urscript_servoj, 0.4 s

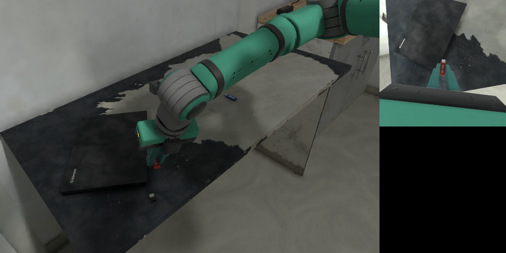R joints -5 78 -108 120 43 -77 -70, 356 487 816, 30 33 -89, 42 -89 -19, 17. Camera -153 361 1329, 78 5 -62, 3 -100 -4
servoj([-0.0891, 1.3608, -1.8913, 2.0875, 0.7543, -1.3498, -1.2142])
rq_move(221)

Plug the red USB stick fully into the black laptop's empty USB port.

servoj([-0.4718, 1.3001, -1.8199, 1.8695, 0.8109, -1.6357, -1.0141])
rq_move(255)
